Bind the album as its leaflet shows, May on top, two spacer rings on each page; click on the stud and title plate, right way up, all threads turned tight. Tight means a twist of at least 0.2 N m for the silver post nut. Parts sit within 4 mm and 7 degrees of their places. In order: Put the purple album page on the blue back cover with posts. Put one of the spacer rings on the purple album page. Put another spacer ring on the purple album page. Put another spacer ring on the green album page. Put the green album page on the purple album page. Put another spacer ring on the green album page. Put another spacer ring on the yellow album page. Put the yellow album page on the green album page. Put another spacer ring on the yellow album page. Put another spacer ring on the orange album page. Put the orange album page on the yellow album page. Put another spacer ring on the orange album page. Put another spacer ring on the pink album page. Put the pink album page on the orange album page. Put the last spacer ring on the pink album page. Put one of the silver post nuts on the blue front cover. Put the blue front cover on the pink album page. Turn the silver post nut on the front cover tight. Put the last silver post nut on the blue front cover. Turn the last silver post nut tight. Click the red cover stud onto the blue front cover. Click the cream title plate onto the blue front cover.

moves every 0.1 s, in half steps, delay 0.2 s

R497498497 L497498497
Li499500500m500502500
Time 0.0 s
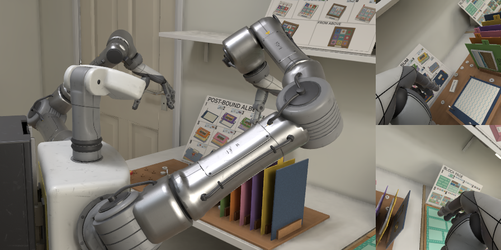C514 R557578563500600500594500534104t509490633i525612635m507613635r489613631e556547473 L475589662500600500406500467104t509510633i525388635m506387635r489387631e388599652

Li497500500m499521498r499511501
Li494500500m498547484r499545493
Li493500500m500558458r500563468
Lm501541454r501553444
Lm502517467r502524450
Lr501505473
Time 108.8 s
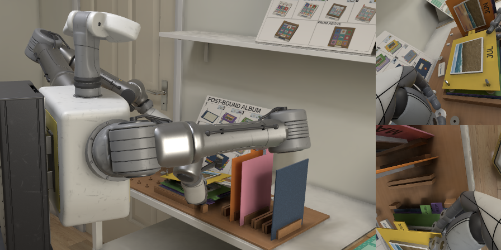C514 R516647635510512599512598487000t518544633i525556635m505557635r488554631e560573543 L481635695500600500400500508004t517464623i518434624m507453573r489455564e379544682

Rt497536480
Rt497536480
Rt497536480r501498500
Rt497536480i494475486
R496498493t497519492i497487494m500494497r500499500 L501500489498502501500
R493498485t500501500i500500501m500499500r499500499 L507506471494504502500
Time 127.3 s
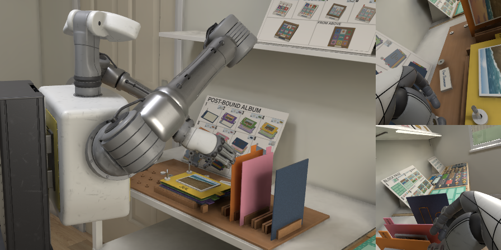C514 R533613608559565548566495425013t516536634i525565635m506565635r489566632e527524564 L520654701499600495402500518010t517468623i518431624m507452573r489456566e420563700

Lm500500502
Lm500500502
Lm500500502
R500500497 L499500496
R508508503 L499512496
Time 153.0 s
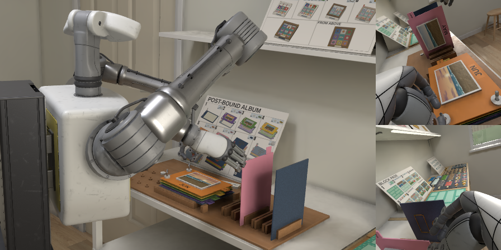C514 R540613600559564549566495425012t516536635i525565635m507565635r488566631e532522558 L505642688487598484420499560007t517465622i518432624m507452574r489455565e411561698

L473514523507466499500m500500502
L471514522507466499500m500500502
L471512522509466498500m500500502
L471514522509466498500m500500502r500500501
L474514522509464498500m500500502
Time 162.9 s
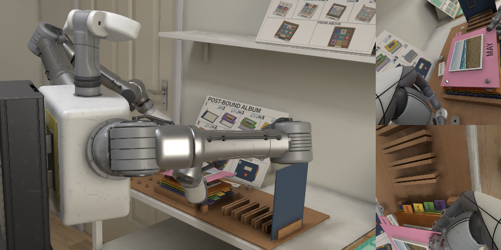C514 R516644634508506600516598493000t518546634i525558635m507558635r488554630e562579539 L481635695500600500400500508004t517464622i518435624m507453573r489456565e382539682

Rt500537480m499489494 Lt499497499
R499498498t500537480 Lt499497499
Rt500537480 Lt499497499
Rt499537480 Lt499497499
R496500493t499520492i498488495m499494497 L501502489497502500500t499497499
R493500485t500501500i500500501m499500500r500499500 L507508471494504500500t499497499
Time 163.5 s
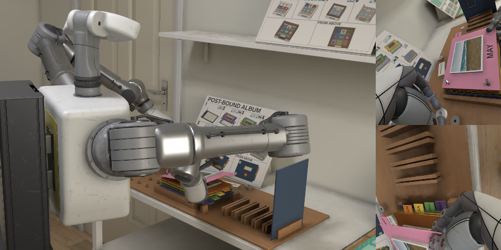C514 R516644635508508599519598490000t518546634i525558635m507558635r488554630e562577541 L481635695500600500400500508004t517464622i518435624m507453573r489456565e382539682

R488500476t500499500i500501500m500501500r500501500 L514512451488508502500t499497499
R481500466 L518518435483512501500t499497499
R479498457499500498500t500500499i500500499m500501499r500502500 L522522424481514503500t499497499
R481494453497500497500t500500499i500500499r500502500e502496496 L522522424481512503500t499497499
R495486454491500492500t499495500i500504500m500505500r500506500e503466500 L516518436483510501500t499497499
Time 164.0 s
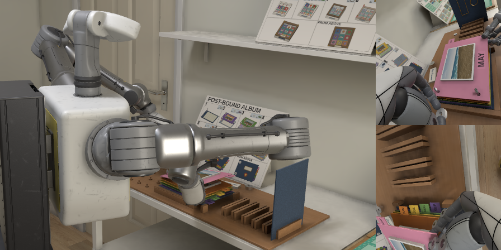C514 R512645629508508599519598490000t517543634i525561636m506559635r488554630e562579539 L484639683498599490401500515004t517464622i518435624m507453573r489456565e386544686

R516470457483502483500t499493500i500506500m500506501r500510501 L511512451487508500500t499497499
R529460460476504478500i500504500 L507506471493506501500t499497499
R534456460475504477500t499496500 L502502487497502500500t499497499
R536454459475502477500e489408496 Lt499497499
R536454459474504475500r500501500e484408500 Lt499497499
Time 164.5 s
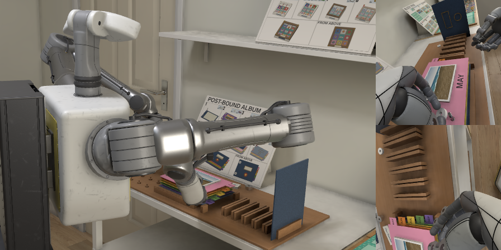C514 R515639617511521597531592476012t516537634i525565635m506565635r488564631e562563538 L488643670495598479403500523004t517464622i518435624m507453573r489456565e390549690

R536454459474504475500e482416497 Lt499497499
R536454459474504475500e481422493 Lt499497499
R536454459474504475500e479430491 Lt499497499
R536454459474504475500e478432490 Lt499497499
R537456460474504475500e477436491 Lt499497499
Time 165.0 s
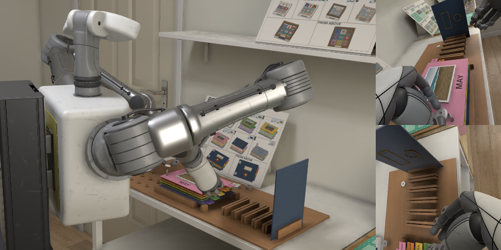C514 R526628606520541589549574455013t516536634i525565635m506565635r488566631e557540536 L488643670496598478403501522004t517464622i518435624m507453573r489456565e390549689

R537456460474504475500e475440490 L499498496t499497499
R536454459474504475500 Lt499497499
R534456460474504475500 Lt499497499
R537458460474504475500 Lt499497499
R540462461474504475500 Lt499497499
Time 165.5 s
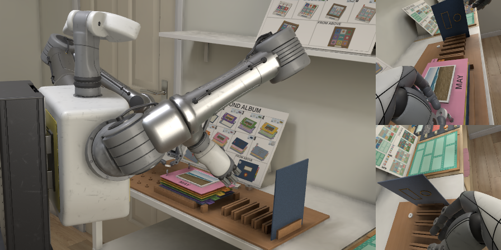C514 R536616594534556576562548438013t516536634i525565635m506565635r488566631e551524532 L488643670496598478403501522004t517464622i518435624m507453573r489456565e390549689

R546470461474504475500 Lt499497499
R553482463474504475500 Lt499497499
R558494466475504477500e490488506 Lt499497499
R559502471476504478500 Lt499497499
R553506476479504481500 Lt499497499
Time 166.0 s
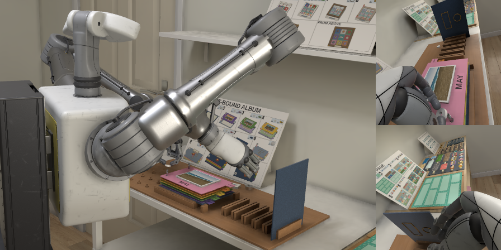C514 R550610583549563560568516428013t516536634i525565635m506565635r488566631e547517530 L488643670496598479403501522004t517464622i518435624m507453573r489456565e390549689

R540506482484504485500 Lt499497499
R524502488491502489500 Lt499497499
Lt499497499
Lt499497499
Lt499497499
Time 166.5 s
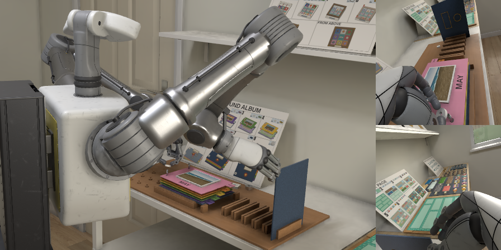C514 R561611578558564550567496426013t516536634i525565635m506565635r488566631e547518532 L488643670496598478403501522004t517464622i518435624m507453573r489456565e390549690

Lt499497499
L499498496t499497499
L498500491t499497499
L497502487501500502500t499497499
L497502487t499497499
L498504491t499497499
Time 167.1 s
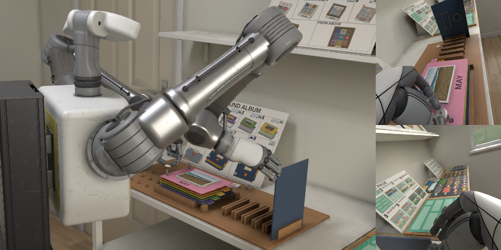C514 R561611578559564549567496426013t516536634i525565635m506565635r488566631e547518532 L488643669496598479403500522004t517464622i518435624m507453573r489456565e390549690

L499504496t499497499
L500504497t499497499
L500504497t499497499
L497504497t499497499
L497506497t499497499
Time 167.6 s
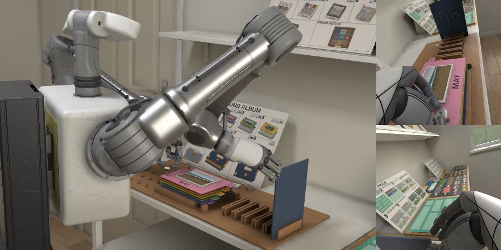C514 R561611578559564549567496426013t516536634i525565635m506565635r488566631e547518532 L487645668495598479403500522004t517464622i518435624m507453573r489456565e391550690

L500508497t499497499
L500508497t499497499
L499510498t499497499
L497510497t500497500
L499510496
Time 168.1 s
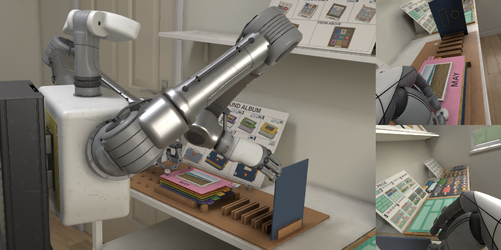C514 R561611578559564549567496426013t516536634i525565635m506565635r488566631e547518532 L487647668495598479403500522002t518463622i519437623m507453573r489456565e392551691

L499508496i500501500
L500508497i500502499
Lt500497499i500502500
L500500497
hold
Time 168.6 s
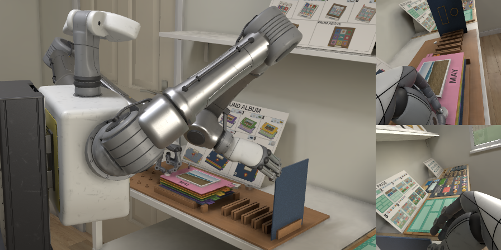C514 R561611578559564549567496426013t516536634i525565635m506565635r488566631e547518532 L487650668495598479403500522000t518462622i519438622m507453573r489456565e392553691

Lt500496499i500502500m500500499
L500496497t500497499
L500484497t500499500i500501500
L502470496t500502500i500499500m500500501
R499498496 L518458487502500499500
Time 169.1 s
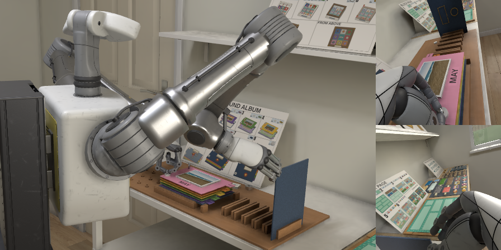C514 R561611578559564549567496426013t516536634i525565635m506565635r488566631e547518532 L487649668495598479403500522000t518460622i519439623m507453573r489456565e392552691

L540456476t499504500i499496500m500500502r500500502
L568478466504500499500t499507500i499493500m500500502r500501504
L588500459507498499500i499493500m500499504r500501505
L594510454
L596512452506498498500m500500502r500500502e591576533
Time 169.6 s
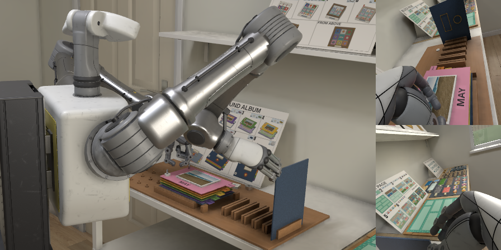C514 R561611578559564549567496426013t516536634i525565635m506565635r488566631e547518532 L501642662495598482402499522009t517467622i518432623m507453576r489457569e400559695

L595512451507498496500m499500502r500500501e599576523
L595512451507498496500r500500501
L595512451507500496500m500500502
L594512454506500498500
L594512454506498498500
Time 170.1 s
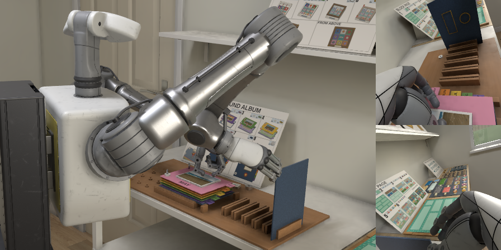C514 R561611578559564549567496426013t516536634i525565635m506565635r488566631e547518532 L528646649496599487402499521011t517469622i518430623m507453579r489457571e427579701

L595512451507498496500m500500501
L595512451507498496500
L593512452507498496500
L593512452507500496500
L594514454507500496500e600526454
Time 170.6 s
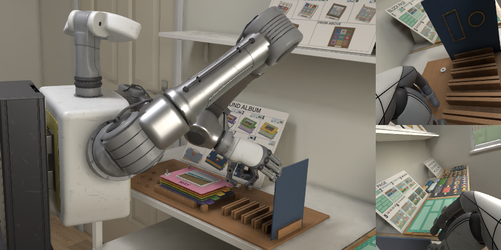C514 R561611578559564549567496426013t516536634i525565635m506565635r488566631e547518532 L554649637498600492402499519011t517469622i518430623m507453580r489457571e456593695

L594514454507498496500e598520448
L593512452506498498500
L587512454506498498500
L578510459507498496500
L562508468
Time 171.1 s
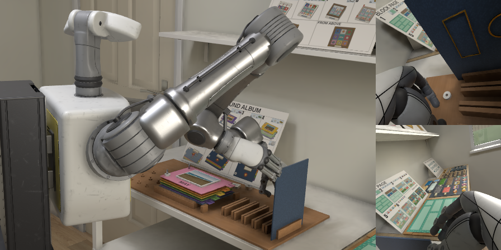C514 R561611578559564549567496426013t516536634i525565635m506565635r488566631e547518532 L579653625498600497402499518011t517469622i518430623m507453580r489457571e481598680

L543506476
L519504489503500497500
L505500496
hold
hold
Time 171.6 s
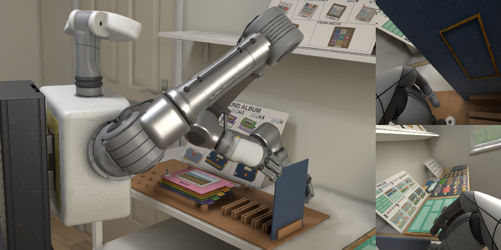C514 R561611578559564549567496426013t516536634i525565635m506565635r488566631e547518532 L590655620500600500402500518011t517469622i518430623m507453580r489457571e490600673

L497514500
L498528501
L497538500499500498500
L497540500
L498532501
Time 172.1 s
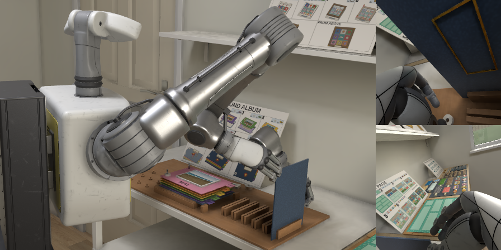C514 R561611578559564549567496426013t516536634i525565635m506565635r488566631e547518532 L590660620500600500402500518011t517469622i518430623m507453580r489457571e489603672

L499524498
L497512497
hold
L499498498
hold
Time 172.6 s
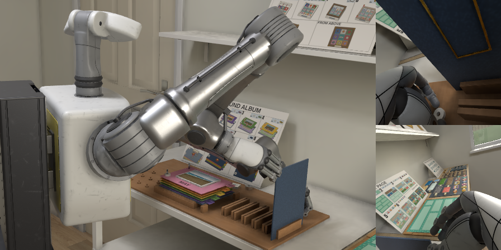C514 R561611578559564549567496426013t516536634i525565635m506565635r488566631e547518532 L590666621501600500402501518011t517469622i518430623m507453580r489457571e488607671

Lt500499500
Lt501495500i501504500
hold
Lt501495500i500504500
Lt500499500i499500500
Lt500498499i500502499m500500499r500500499
Lt500496498i501505498m500500497r500500497
Lm500500496
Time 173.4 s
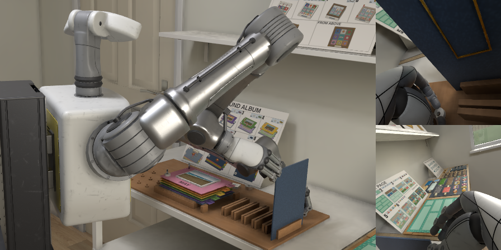C514 R561611578559564549567496426013t516536634i525565635m506565635r488566631e547518532 L590666621501600500402501518006t517465622i518433624m507453580r489457571e488607671

Lt500496499r500500497
Lt500496499m500500497r500500497
Lt500496499m500500497r500500497
Lt500496499m500500497r500499497
Lt500496499m500500497
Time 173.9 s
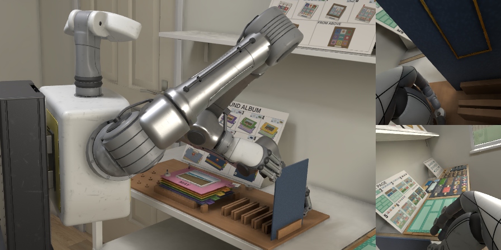C514 R561611578559564549567496426013t516536634i525565635m506565635r488566631e547518532 L590666621501600500402501518004t517464622i519434623m507453575r489457566e488607671

hold
L499500498t500496499m500499498r500499499
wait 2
L499492498
L497482500e505484503
L491466508
